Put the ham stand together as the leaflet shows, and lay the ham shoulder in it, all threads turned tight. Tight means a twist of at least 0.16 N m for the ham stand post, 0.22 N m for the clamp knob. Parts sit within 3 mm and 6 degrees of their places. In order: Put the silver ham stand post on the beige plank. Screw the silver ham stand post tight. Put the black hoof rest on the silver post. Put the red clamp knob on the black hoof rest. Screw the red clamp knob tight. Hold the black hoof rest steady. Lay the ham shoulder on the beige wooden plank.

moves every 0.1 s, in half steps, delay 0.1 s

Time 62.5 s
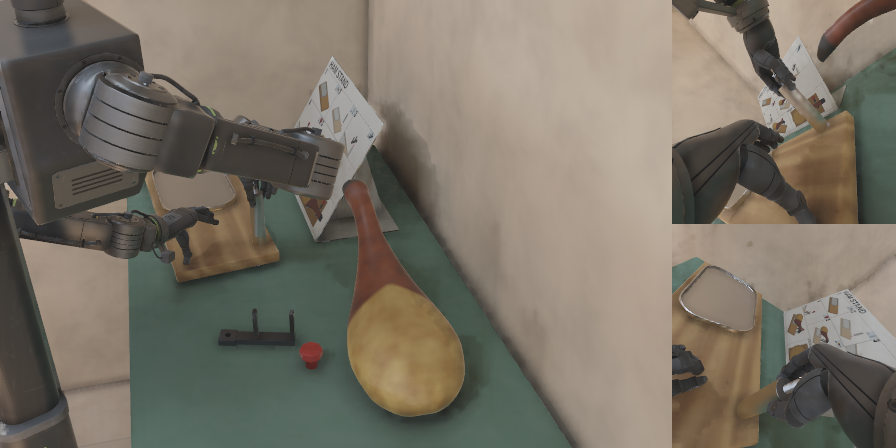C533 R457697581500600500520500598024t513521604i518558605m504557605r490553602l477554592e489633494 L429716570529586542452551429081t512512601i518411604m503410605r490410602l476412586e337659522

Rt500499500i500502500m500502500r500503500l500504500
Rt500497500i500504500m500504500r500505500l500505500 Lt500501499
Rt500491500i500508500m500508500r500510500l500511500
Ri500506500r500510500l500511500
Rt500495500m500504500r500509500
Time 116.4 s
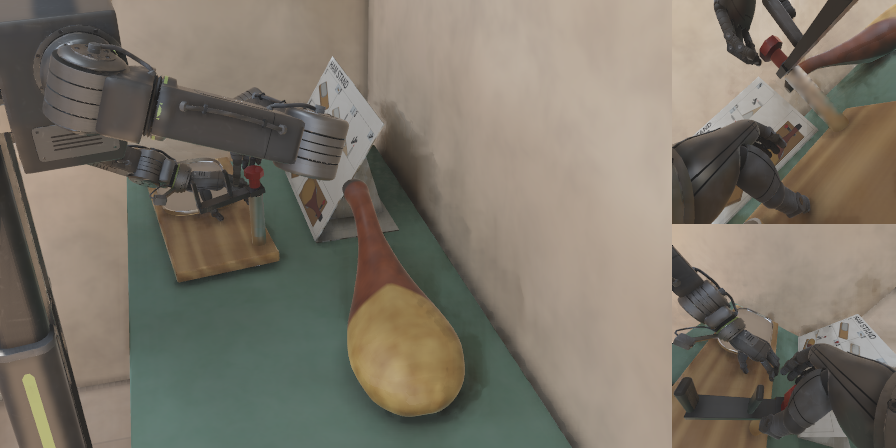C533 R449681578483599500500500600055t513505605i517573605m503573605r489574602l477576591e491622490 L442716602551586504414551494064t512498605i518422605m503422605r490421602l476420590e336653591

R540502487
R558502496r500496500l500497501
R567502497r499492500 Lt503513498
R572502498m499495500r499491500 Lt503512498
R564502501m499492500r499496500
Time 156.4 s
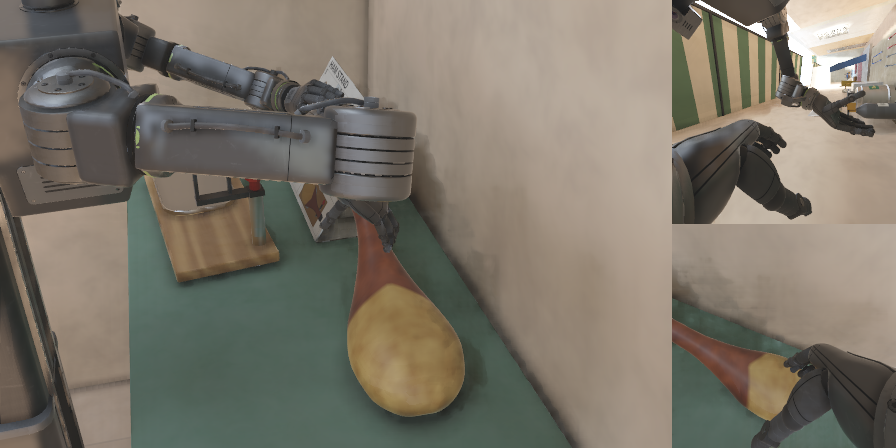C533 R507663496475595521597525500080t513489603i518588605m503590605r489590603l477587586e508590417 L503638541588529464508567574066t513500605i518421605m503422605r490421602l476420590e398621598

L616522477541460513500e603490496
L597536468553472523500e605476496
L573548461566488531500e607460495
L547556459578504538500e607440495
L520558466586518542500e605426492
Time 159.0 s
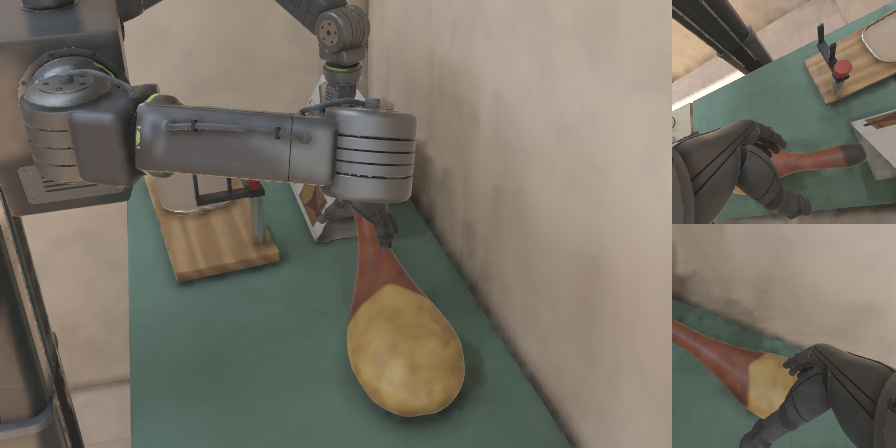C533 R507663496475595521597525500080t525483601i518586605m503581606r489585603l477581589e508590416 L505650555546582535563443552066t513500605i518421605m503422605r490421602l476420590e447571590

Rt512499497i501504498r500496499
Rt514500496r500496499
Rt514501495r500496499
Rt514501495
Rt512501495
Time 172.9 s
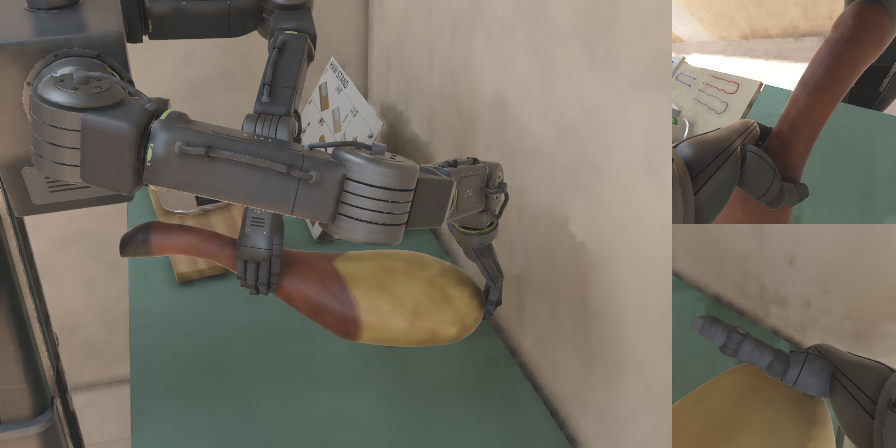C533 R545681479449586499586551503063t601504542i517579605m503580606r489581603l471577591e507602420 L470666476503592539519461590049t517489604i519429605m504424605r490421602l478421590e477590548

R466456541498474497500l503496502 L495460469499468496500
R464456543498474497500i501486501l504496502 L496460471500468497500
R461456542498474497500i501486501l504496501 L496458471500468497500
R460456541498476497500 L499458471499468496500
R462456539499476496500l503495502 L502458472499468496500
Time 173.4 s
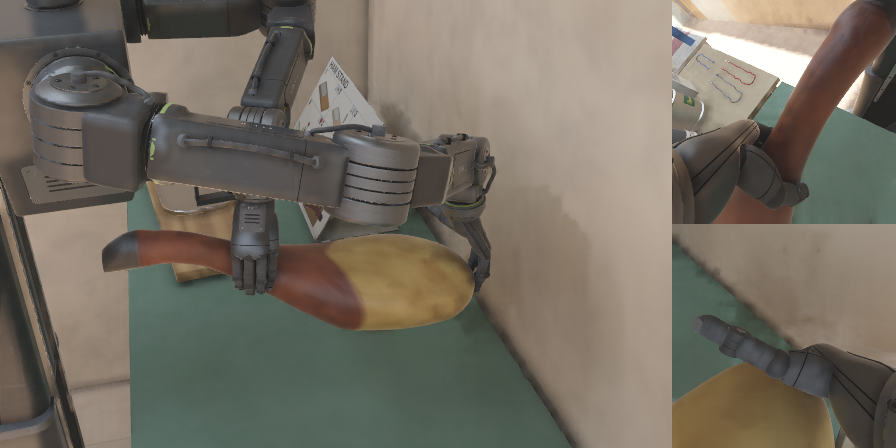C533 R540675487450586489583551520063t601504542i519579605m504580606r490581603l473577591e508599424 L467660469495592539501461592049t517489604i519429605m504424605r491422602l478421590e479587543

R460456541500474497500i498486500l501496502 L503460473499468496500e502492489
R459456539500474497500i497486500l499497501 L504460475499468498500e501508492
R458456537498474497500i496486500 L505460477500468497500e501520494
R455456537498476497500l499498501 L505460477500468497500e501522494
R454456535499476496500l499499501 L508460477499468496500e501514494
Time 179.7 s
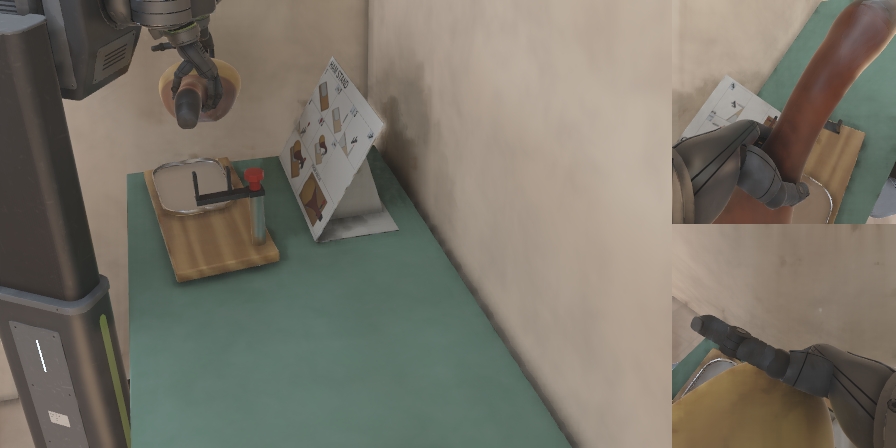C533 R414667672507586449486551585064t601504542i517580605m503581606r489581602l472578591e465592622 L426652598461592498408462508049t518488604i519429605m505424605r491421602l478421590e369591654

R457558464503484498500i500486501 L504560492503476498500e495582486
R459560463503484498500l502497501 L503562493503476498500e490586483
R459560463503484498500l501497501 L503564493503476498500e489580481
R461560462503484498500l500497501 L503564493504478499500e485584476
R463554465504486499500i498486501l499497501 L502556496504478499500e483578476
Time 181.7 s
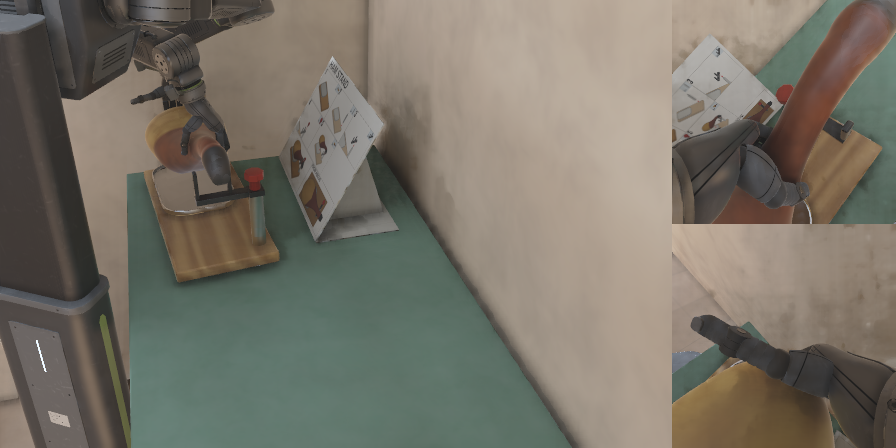C533 R401692662517586452469551580064t601504542i518580605m504581606r490581602l473577591e454607624 L428677592463592490408462489049t518488604i520429605m505424605r491421602l478421590e366624644

R500488493 L497490510
R497496495505502497500 L495498513504494499500
R494504499507502495500 L493510517506492498500e484514502
R493518500i499486501 L493524517e477532495
R494528499507502495500i500486501 L492534516e472544488
R495536493l503493502 L494538512503494498500e470546482
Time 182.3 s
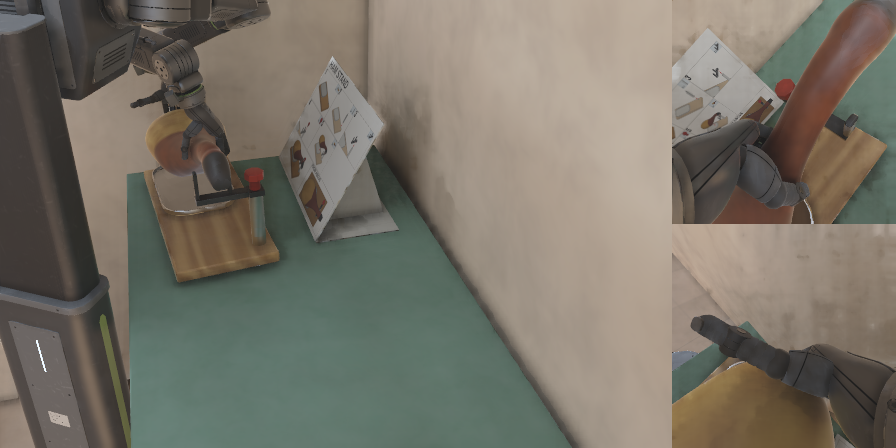C533 R400695664518586453469551580064t601504542i517580605m503581606r489581603l472577591e452609624 L428681594463593491408462488049t518488604i520429605m505424605r491421602l478421590e365626643

R500538493i500486501 L495540511e472546478
R500536490 L497538510504494499500e473546475
R501532492 L497534510e474544474
R501524492 L497524510e477536477
R501516492i498486501l501492503 L497516510e481526484
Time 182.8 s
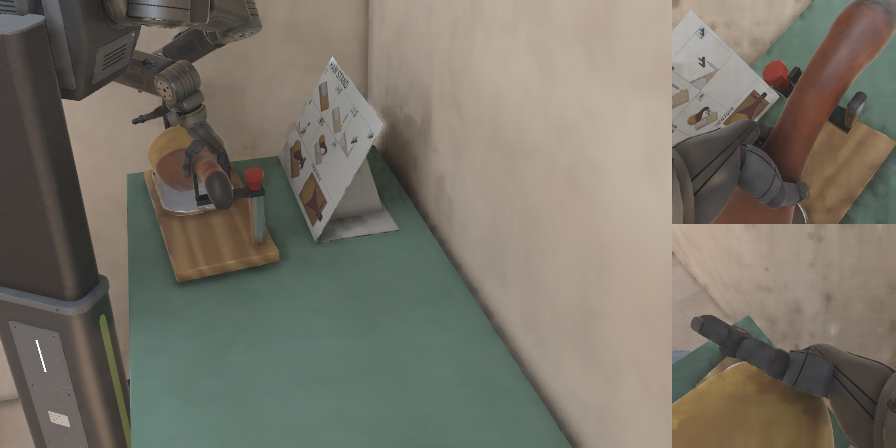C533 R400705664518586453469551581064t601504542i518580605m504581606r490581602l473577591e447615623 L428691594464593491408463487049t518488604i520429605m505424605r491421602l478421590e360637637

R500508490 L497510510
R500506493 L495506511
R500504493i498486501l501493502 L495504511
R501504492504502499500l500495502 L495504511
R501502492i497486501l500497501 L497504510
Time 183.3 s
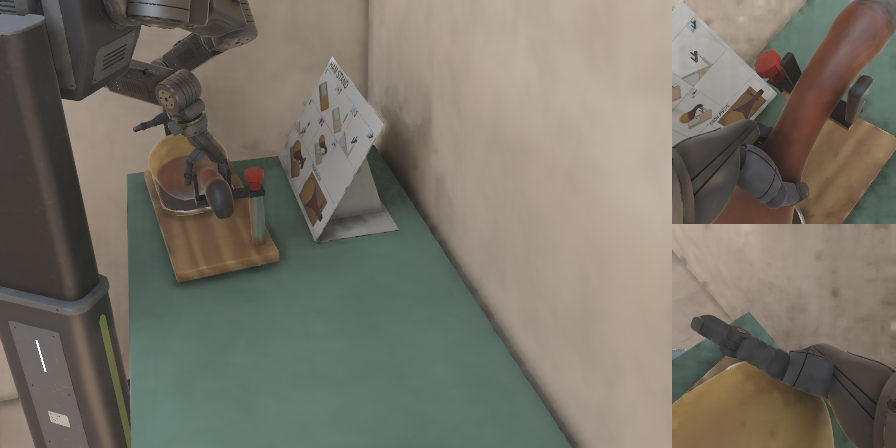C533 R399710664519586453469550580064t601504542i518580605m504581606r490581603l472576591e445619622 L428696594464593491408463488049t518488604i520429605m505424605r491421602l478421590e358641634

R501500492l500499501 L497502510e489508495
R501496492i498486501l501498501 Le489508495
Ri500486501l502498501
R501494492l503499501
Ri501486501l504498501
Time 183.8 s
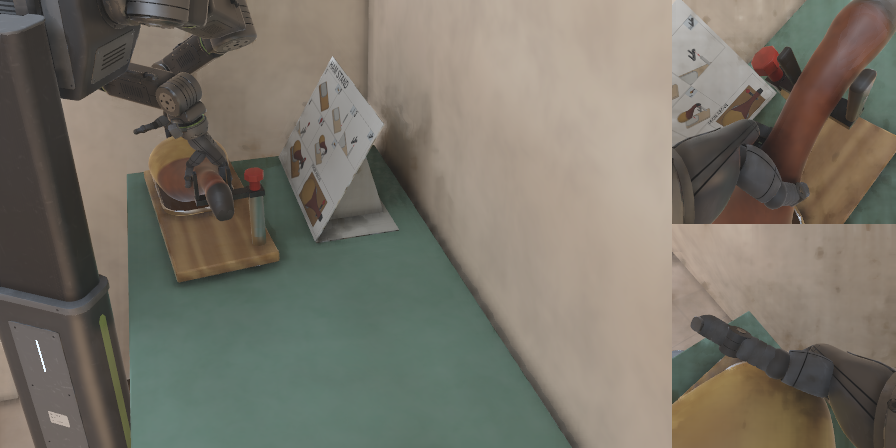C533 R399711664518587454469550581064t601504542i517580605m503580606r489581603l472578591e445620622 L428697594464593491408463487049t518488604i519429605m505424605r491421602l478421590e357643633

Ri501486501
hold
Ri500486501l501496502
Ri499486501l500496502
Ri498486501l499496502
Ri497486500
Rl499496502
hold
R501492494l501496502 Lt498482497i499511499m499507499r499503500l499503501
R499492498i499486500l502497501 Lt500498500i500501500m500501500r500501500l500501500
R496490508l502498501 Lt500501500i500499500m500499500r500499500l500501500
R489488523i500486500l503499500 Lt500501500i499499500m500499500r500499500l500501500
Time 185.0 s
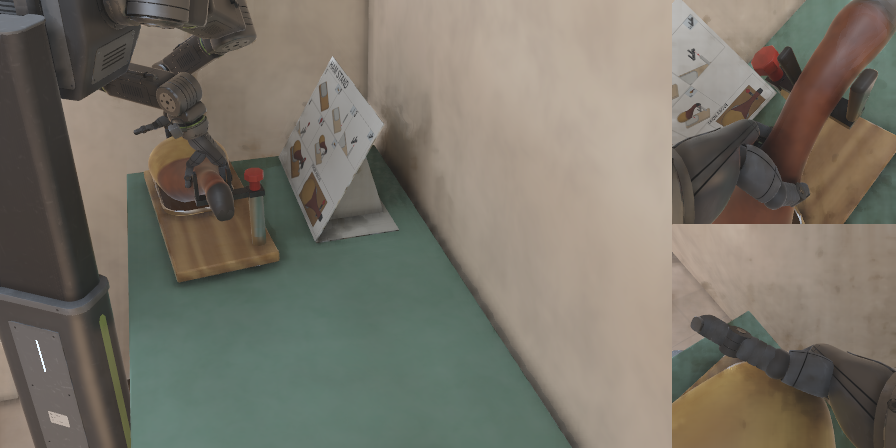C533 R399711664518587454469550581062t601504542i517578605m503579606r489579603l472576591e444620622 L428697594464593492408463487051t518489604i520428605m505423605r491421602l479420590e357643633

R484476529r500489500l502500500 Lt499501500i499500500m499499500r500498500l499500500
R480456527i501491501m500491499r500491500l502503499e490492507 L496494505t498502500i499499500m499498500r500498500
R479432512i501497501m500493499l502505499e517486503 Lt496511500i498494500m499493500r499496500l498497499
R480404489i501504501e545468505 L500494503t494518499i498488500m499488500r498493500l497494497
R484386470i500509500 L503486500t495519498i497486498m499490500l496493496
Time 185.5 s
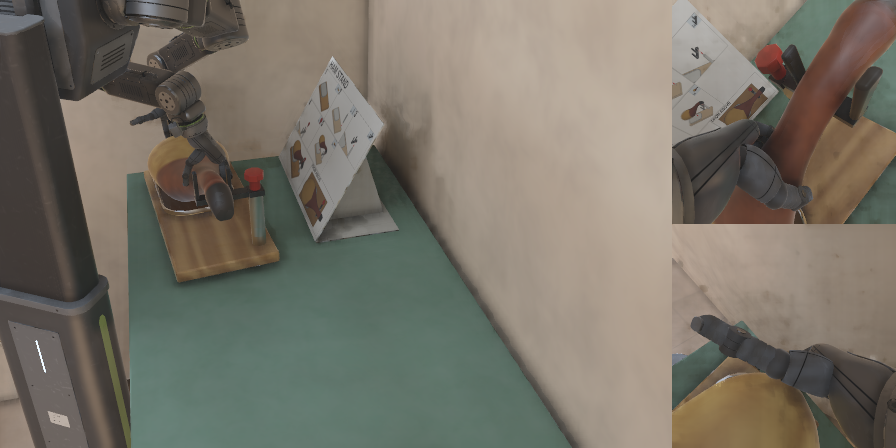C533 R396705668518587454470549581052t601504542i518568606m503569605r490568603l475576591e442619623 L428696595464593492408463486061t518494604i520422605m505418605r491416602l480418588e356643633

R484376460i500508499 L508474501t497511499i498492499m499495500
R484382457i499504499e547428511 L514458502m499500500r500498500l499499500e523472518
R488400462e531434510 L521444505t499499500e535450532
R490428473 L523432501m500501500e545432539
R496460483 L520426493i500501500l501500500e549424539
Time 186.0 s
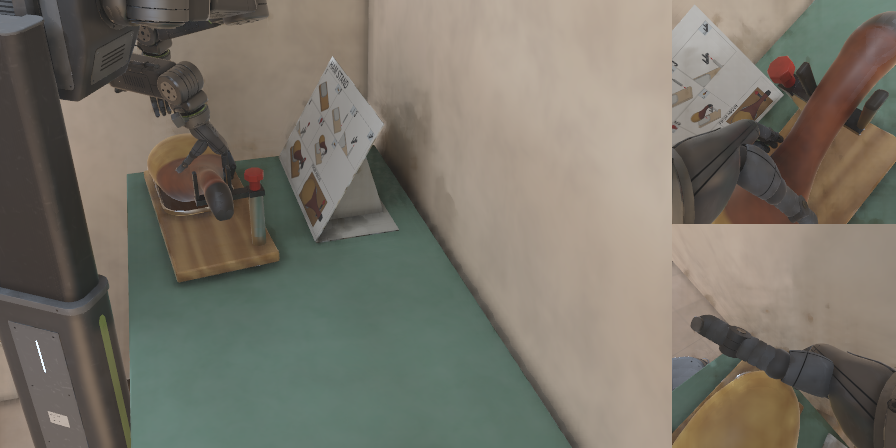C533 R393682662518588456470548582055t601504542i518577606m503566605r490567603l477577591e453607624 L430690596464593492408463485081t513512603i517410604m503410605r489410602l476412586e360639636

L511422477l500499500e551416535
L499418457e555408530
L487422443e554408521
R498498497 L482434444e548418513
L483452456e535440505
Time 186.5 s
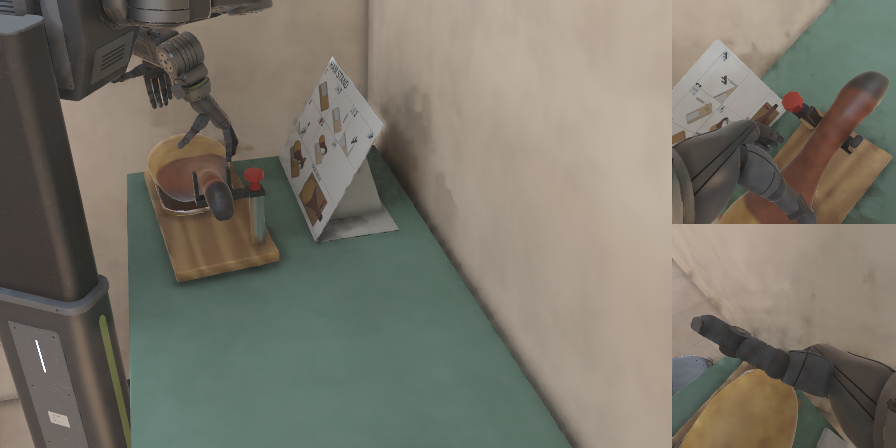C533 R393677660519587455470549582055t601504542i517577606m503566605r490567603l476577591e454604625 L432674590465593492408464485081t513511603i517411604m503410605r490410602l477413586e371621643

Le518466502
hold
L498496497
hold
hold
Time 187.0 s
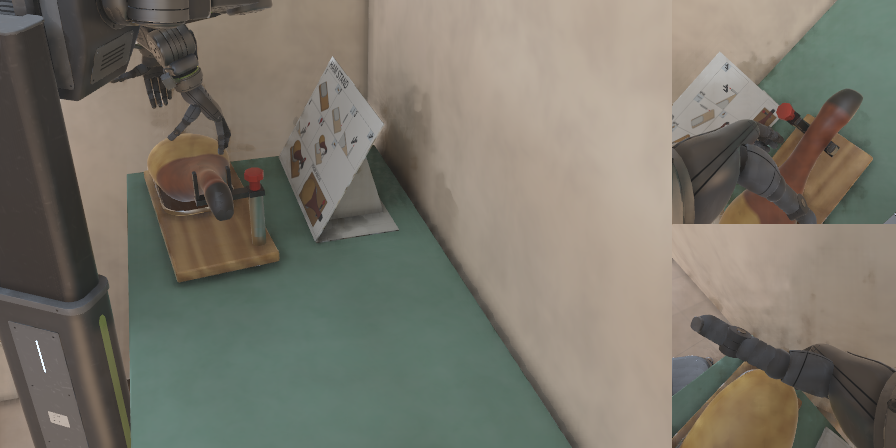C533 R393677660519587455470549582055t601504542i517577606m503566605r490567603l476577591e454604625 L430668585464593492408463485081t512511603i517411604m503410605r490410602l477413586e375613643

hold
hold
hold
L499500498
hold
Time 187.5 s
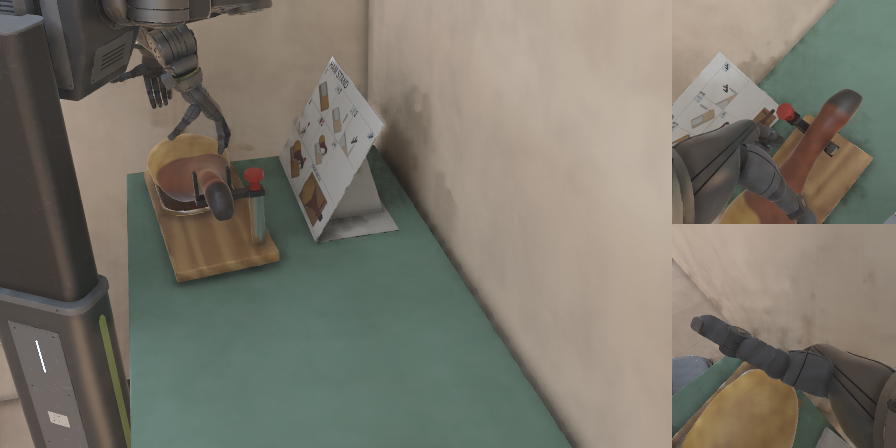C533 R393677660519587455470549582055t601504542i517577606m503566605r490567603l476577591e454604625 L430668585464593492408463485081t512511603i517411604m503410605r490410602l477413586e375613643

hold
hold
hold
hold
hold
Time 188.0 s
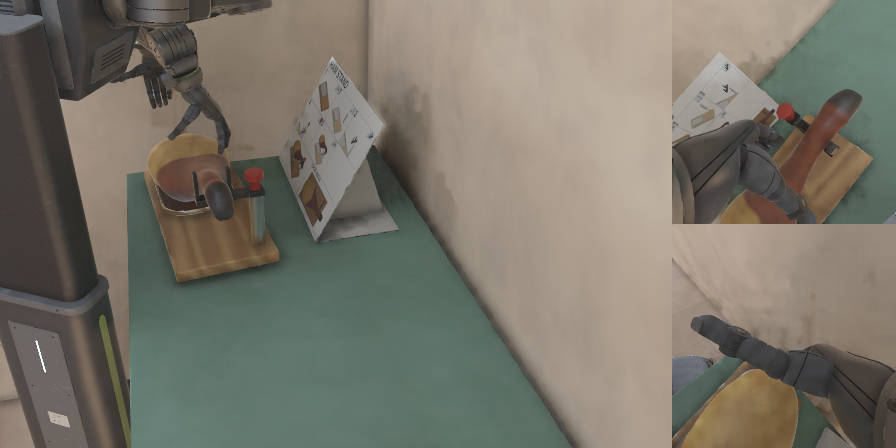C533 R393677660519587455470549582055t601504542i517577606m503566605r490567603l476577591e454604625 L430668585464593492408463485081t512511603i517411604m503410605r490410602l477413586e375613643

done
